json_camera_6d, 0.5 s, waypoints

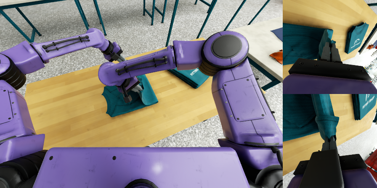R -14 -27 561, 48 23 85, 77 -57 -28, 6. L -110 -206 662, 48 23 85, 77 -57 -28, 8. Base. Head 0 60. Camera 1488, 0 -50 -87
{"right": {"position": [-0.014, -0.027, 0.561], "rotation": [-0.422, -0.786, 0.451, 0.768, -0.575, -0.283], "gripper": 0.006}, "left": {"position": [-0.110, -0.206, 0.662], "rotation": [-0.424, -0.785, 0.451, 0.771, -0.575, -0.275], "gripper": 0.008}, "base": [0.000, 0.000, 0.000], "head": [0.000, 1.048]}

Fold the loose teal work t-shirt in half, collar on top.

{"right": {"position": [0.032, -0.026, 0.559], "rotation": [-0.319, -0.817, 0.479, 0.800, -0.504, -0.327], "gripper": 0.008}, "left": {"position": [-0.042, -0.214, 0.666], "rotation": [-0.327, -0.817, 0.476, 0.800, -0.507, -0.321], "gripper": 0.009}, "base": [0.000, 0.000, 0.092], "head": [0.000, 1.048]}
